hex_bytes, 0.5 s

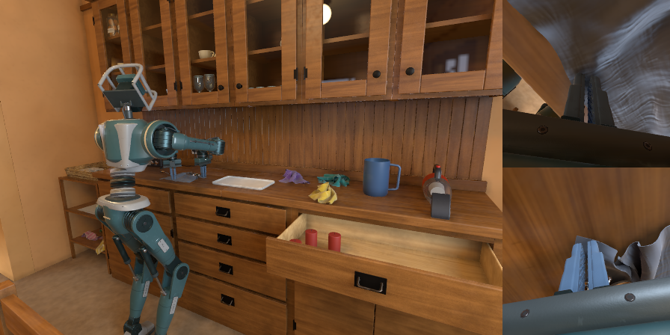R -325 397 1759, 0 100 0, -53 0 -85, 6. L -513 398 1720, 0 100 0, 96 0 27, 6. Base. Camera 599, -1 20 98, 100 3 0

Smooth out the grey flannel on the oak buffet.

80A7F4845800800800EDA800800823800800800ED2800800800
